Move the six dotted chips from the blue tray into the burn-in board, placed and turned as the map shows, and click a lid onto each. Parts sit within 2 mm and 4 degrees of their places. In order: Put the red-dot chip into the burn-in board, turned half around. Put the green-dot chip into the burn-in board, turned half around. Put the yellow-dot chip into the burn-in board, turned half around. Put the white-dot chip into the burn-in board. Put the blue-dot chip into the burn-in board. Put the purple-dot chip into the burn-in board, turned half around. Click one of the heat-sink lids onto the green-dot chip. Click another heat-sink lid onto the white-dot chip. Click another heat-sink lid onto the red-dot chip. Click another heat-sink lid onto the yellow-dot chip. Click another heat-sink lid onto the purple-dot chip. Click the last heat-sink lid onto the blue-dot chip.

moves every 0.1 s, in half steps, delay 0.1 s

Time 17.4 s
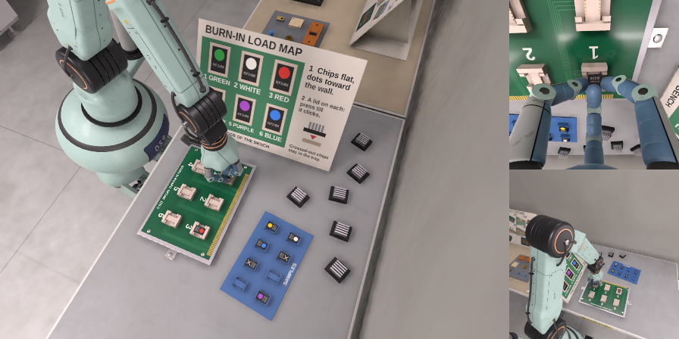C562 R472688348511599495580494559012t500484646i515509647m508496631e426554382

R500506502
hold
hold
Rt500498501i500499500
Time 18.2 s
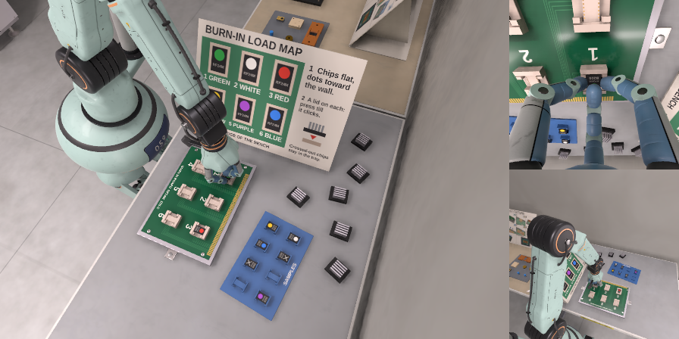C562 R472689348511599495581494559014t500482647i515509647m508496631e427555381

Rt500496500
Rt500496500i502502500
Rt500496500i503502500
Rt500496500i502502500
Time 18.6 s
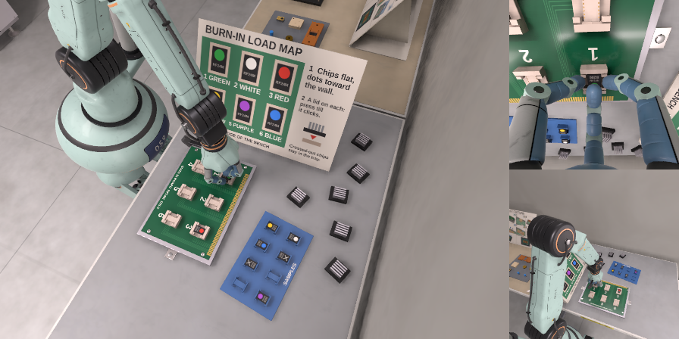C562 R472689348512599495581494559019t500478647i519511647m508496631e427555381

Rt500495500
hold
hold
Rt500501500
Rt500502500i501500500
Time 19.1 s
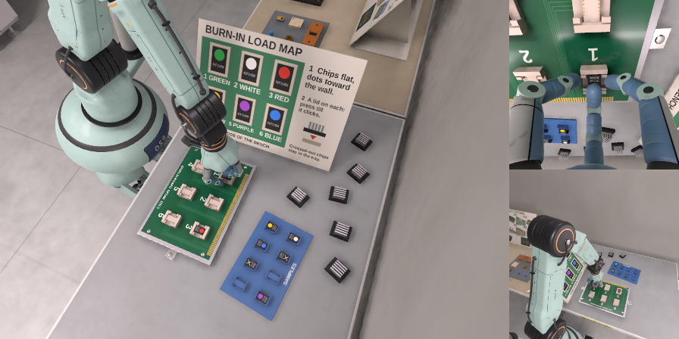C562 R472689348511599495581494559024t500473647i520512647m508496631e427555381

Rt500503500
hold
R500498500t500501500
R502486498t500501500
R507474492t500501500
R526474470500502502500
R552482444503504505500
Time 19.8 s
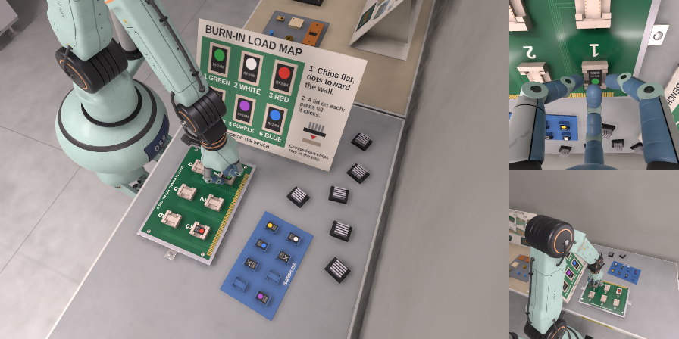C562 R472686347512599495581494559022t500476647i521512647m508496631e425554382

R567494429506506507500
R571504422506506507500t500499500
R571508420504506507500
R567510422504506507500
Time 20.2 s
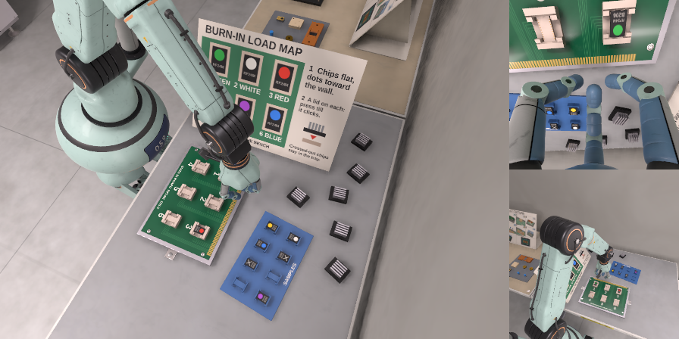C562 R485684333507600498583495555022t500476647i521512647m508496631e434560373

R561510432503506505500
R553508442503506503500
R538506457500504502500
R523504475500502502500
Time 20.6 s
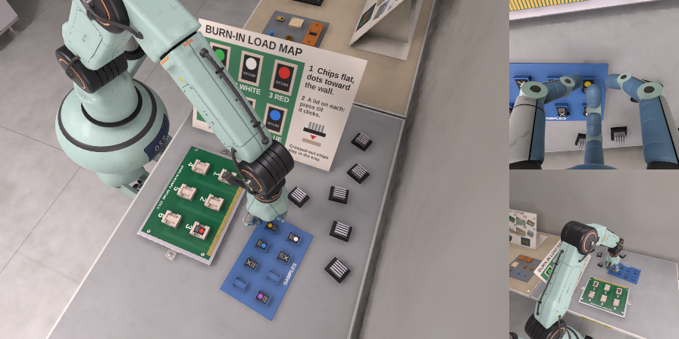C562 R498686317501600502586498551023t500475647i521512647m508496631e445572363

R510502490
hold
hold
R502514500
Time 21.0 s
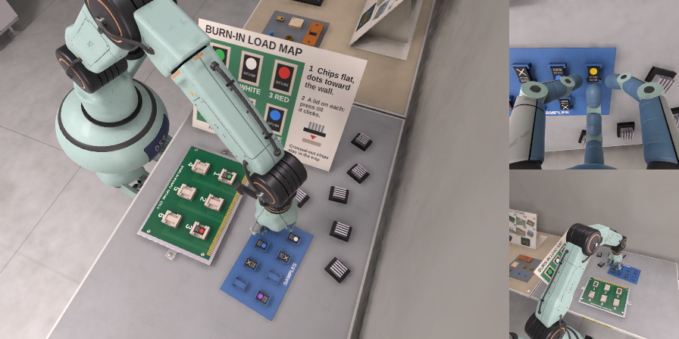C562 R501686314500600502586499551023t500475647i521512647m508496631e447575360

R502528500
R502530500500498500500
R502522500
R500514500
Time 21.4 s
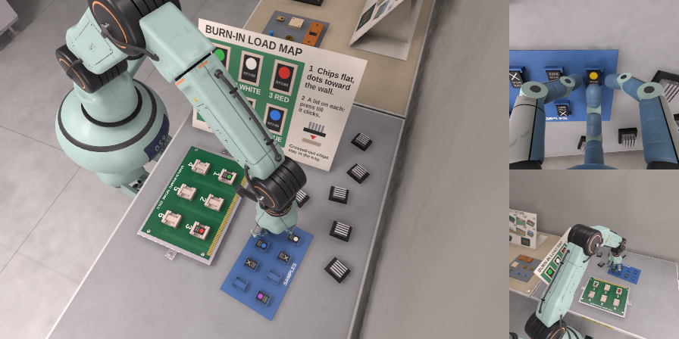C562 R501691314500600502586499551023t500475647i521512647m508496631e449578359

R500506500
R500502500
hold
hold
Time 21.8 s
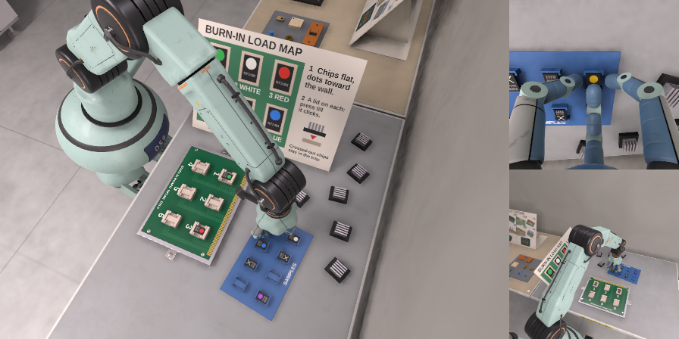C562 R501693314500600502586499551023t500475647i521512647m508496631e449578358

hold
Rt500504500i497498500
hold
Rt500504500i497498500
Rt500503500i497498500
Ri498499500
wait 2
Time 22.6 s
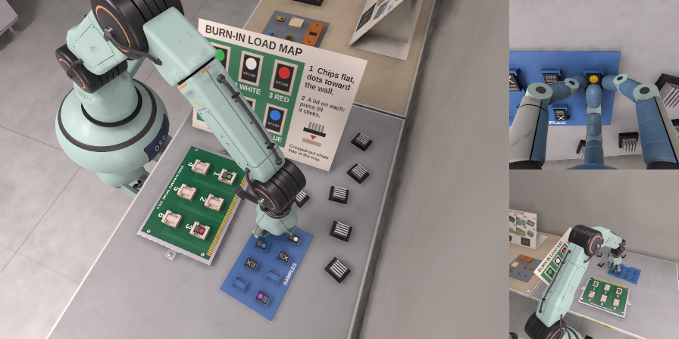C562 R501693314500600502586499551016t500480647i517510647m508496631e449578358

hold
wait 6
Rt500502500i498499500
hold
hold
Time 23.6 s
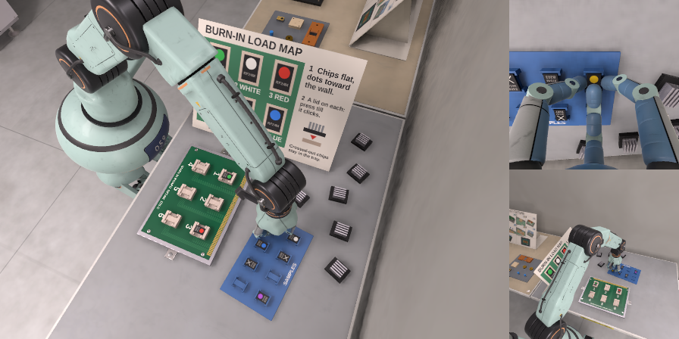C562 R501693314500600502586499551015t500481647i516509647m508496631e449578358

Rt500502500
Rt500503499i498499499
Rt500504499
Rt500504498i498498498
Rt500504498
